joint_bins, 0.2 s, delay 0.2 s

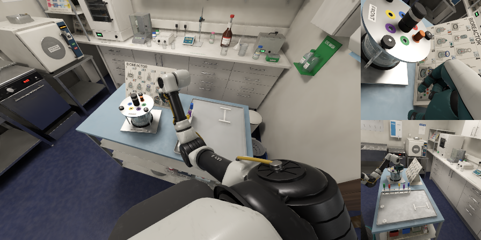R joints 37 -2 95 10 -95 -26, 585 -193 208, 7 -10 -99, 88 47 1, 20, tips 15 23 124, 15 71 125, 7 44 74, -10 40 66, -21 39 59. Torso joints 449. Base. Head -25 50. Camera 63 -35 688, 58 -27 -77, -42 -91 0

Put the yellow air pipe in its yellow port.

110 150 148 148 130 131 53 128 128 128 128 128 128 128 128 128 128 128 128 128 128 128 128 128 128 128 128 128
